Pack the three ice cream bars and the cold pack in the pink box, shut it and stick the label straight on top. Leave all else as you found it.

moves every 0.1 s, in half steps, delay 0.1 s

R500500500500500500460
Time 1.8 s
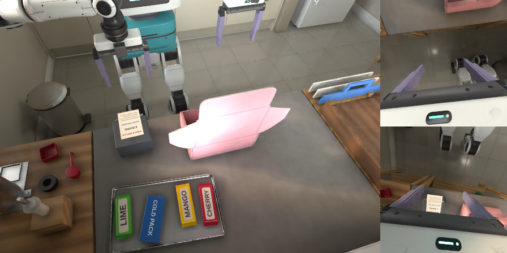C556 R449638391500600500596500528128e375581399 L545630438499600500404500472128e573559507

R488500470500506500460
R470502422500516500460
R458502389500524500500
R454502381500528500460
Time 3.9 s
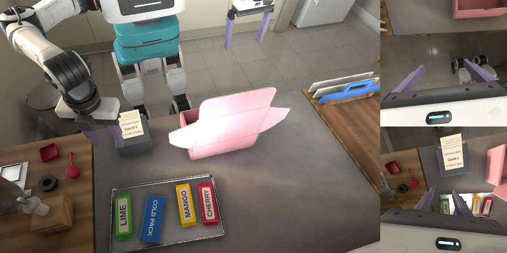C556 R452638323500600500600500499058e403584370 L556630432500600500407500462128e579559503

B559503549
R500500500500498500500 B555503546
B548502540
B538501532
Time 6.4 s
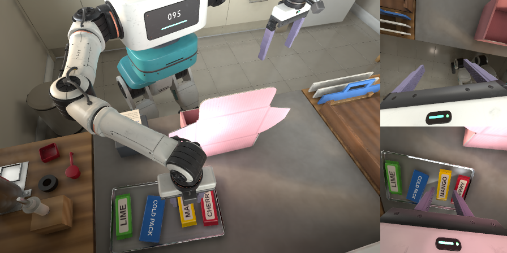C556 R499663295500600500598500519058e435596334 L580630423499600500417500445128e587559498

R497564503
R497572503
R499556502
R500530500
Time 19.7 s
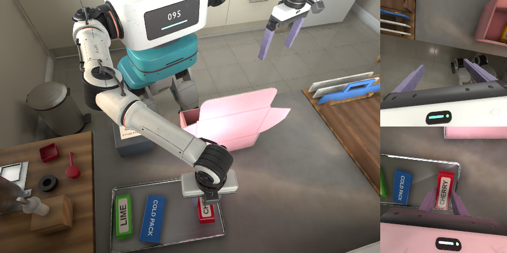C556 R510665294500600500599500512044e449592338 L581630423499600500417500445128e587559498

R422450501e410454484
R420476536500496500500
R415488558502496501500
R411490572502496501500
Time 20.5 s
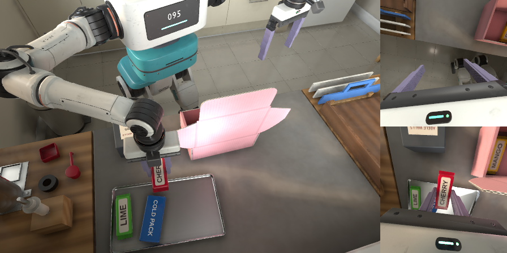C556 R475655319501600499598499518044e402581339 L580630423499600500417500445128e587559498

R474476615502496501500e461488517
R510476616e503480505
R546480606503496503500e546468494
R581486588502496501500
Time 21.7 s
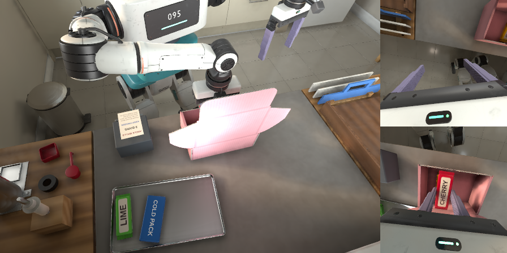C556 R525654360499600500597501525044e454575344 L580630423500600500417500445128e587559498

R582568504500498497500
R542588503
R511590499
R501572498
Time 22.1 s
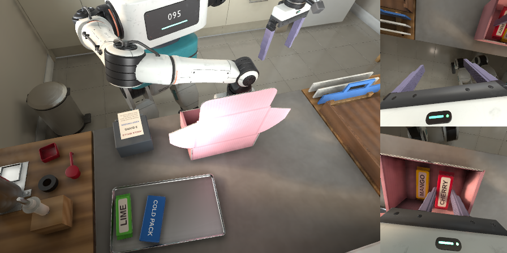C556 R536672361499600500597500526044e465585347 L580630423500600500416500445128e587559498

R501546498498500499511
R501520498
hold
hold
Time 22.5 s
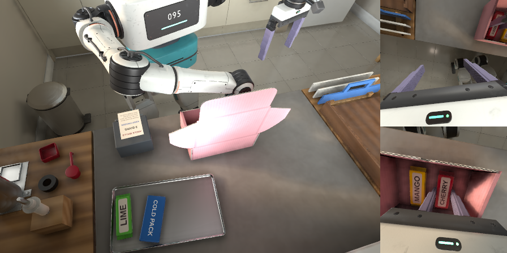C556 R536677361500600500597500526045e466589346 L580630423499600500417500445128e587559498

hold
R500500500
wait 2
R500462500
R500424500
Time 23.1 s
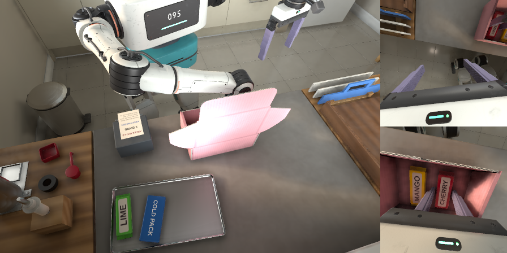C556 R536675361500600500597500526055e465587346 L580630423499600500417500445128e587559498

R496408499
R485412493500500500461e476448501
R449432477496502499500
R412456460491502498500
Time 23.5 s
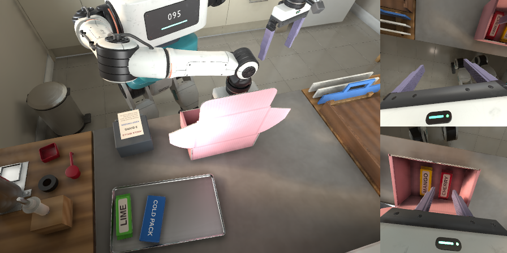C556 R531656359501600498597500525055e458576345 L581630423499600500417499445128e587559498

R391478451490502500500
R384490450492502501500
R381496453492502501500
R381498456490502500500e379492490
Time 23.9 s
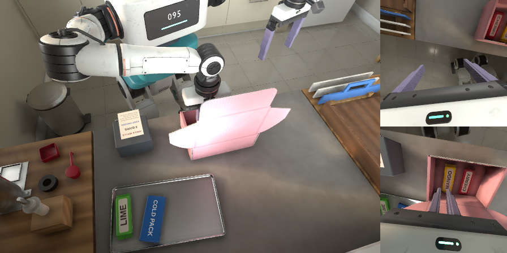C556 R507653348503600491597500524016e433572339 L580630423499600500417499445128e587559498

R381500453490502500500e379498500
R384502450490502500500e378510508
R388506441490502500500e381522514
R396510429490502500500e388530521
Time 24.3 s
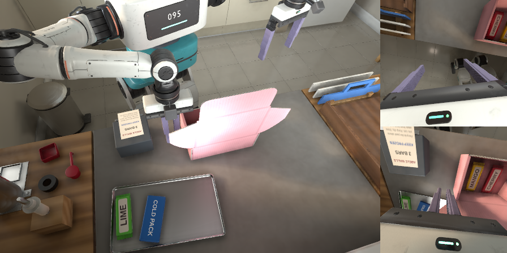C556 R482653337505598483597499523016e405574340 L580630423499600500417499445128e587559498

R407512415487502500500
R418512404487502500500
R432508394490502500500
R439504387490502500500
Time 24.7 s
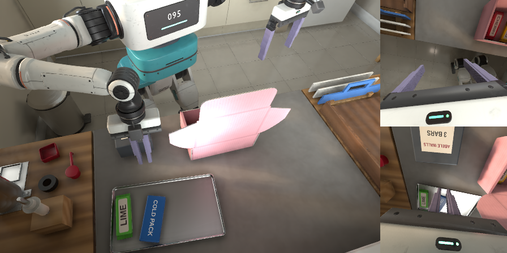C556 R464655317506597475598499522016e386583345 L580630423499600500417499445128e587559498

R447502383488502498500e474516513
R455506384488502498500e488510506
R465524400490502500500e500512497
R473544425493502499500e505514494
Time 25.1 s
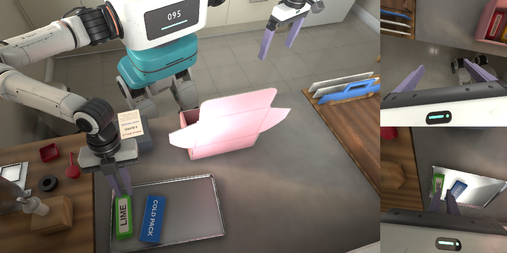C556 R454658293507595469598500521016e383586347 L580630423499600500416500445128e587559498

R487536456
R497514482
R501502496497500500500
hold
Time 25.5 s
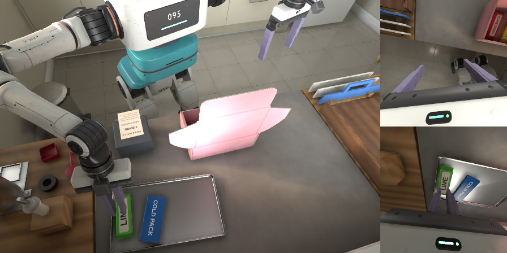C556 R452662287507594467598500520016e383587346 L580630423499600500416500445128e587559498

hold
hold
R501534498
R503562497500498500500
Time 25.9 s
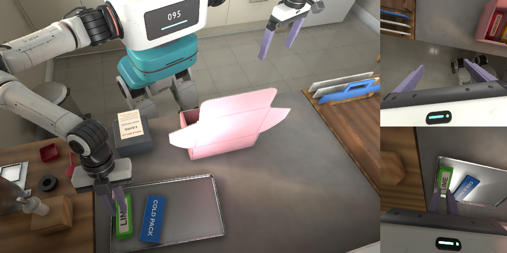C556 R453665287507594466598500520016e384588346 L580630423499600500417500445128e587559498

R501558498
R500534500
R500516500
R502512501
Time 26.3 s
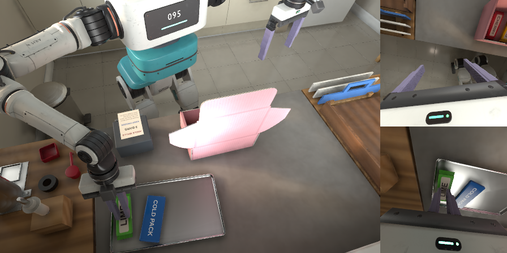C556 R453672286507594466598500521016e385590345 L580630423500600500416500445128e587559498

R510512503
R519510505
R515502504
R505492504503500500540
